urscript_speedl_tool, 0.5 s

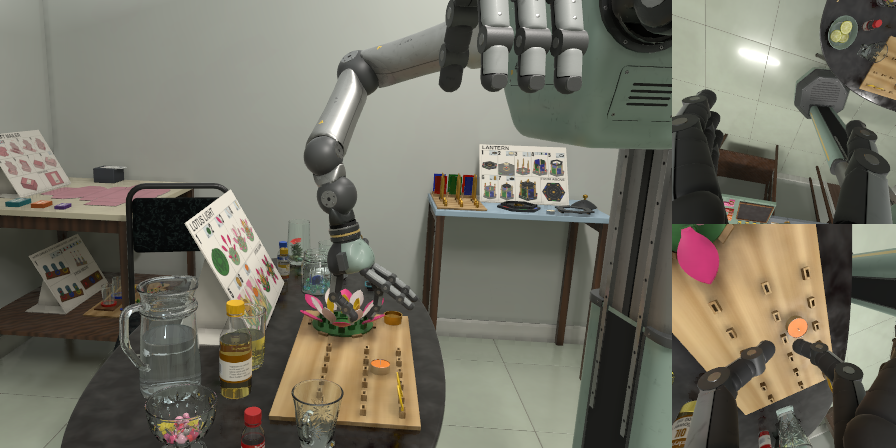R 64 416 1065, 24 97 -8, 92 -25 -29, 17, tips 0 -18 145, 23 102 129, 0 17 147, -23 102 129. L 106 -20 427, 0 100 0, -13 0 99, 126, tips 0 76 145, 23 -74 147, 0 -74 147, -23 -74 147. Base. Camera 530, 1 22 98, 100 -3 0

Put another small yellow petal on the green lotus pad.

speedl(in_tool([-0.213, 0.139, 0.063, 0.00, 0.11, -0.35]), a=5) # right
rq_move(220) # right
set_thumb([0.000, 0.000, 0.000]) # right
set_index([0.000, 0.000, 0.000]) # right
set_middle([0.000, 0.000, 0.000]) # right
set_ring([0.000, 0.000, 0.000]) # right
speedl(in_tool([0.000, -0.003, 0.001, 0.00, 0.00, 0.00]), a=5) # left
rq_move(0) # left
set_thumb([0.000, 0.000, 0.000]) # left
set_index([0.000, 0.000, 0.000]) # left
set_middle([0.000, 0.000, 0.000]) # left
set_ring([0.000, 0.000, 0.000]) # left
set_base([0.000, 0.000, 0.000])
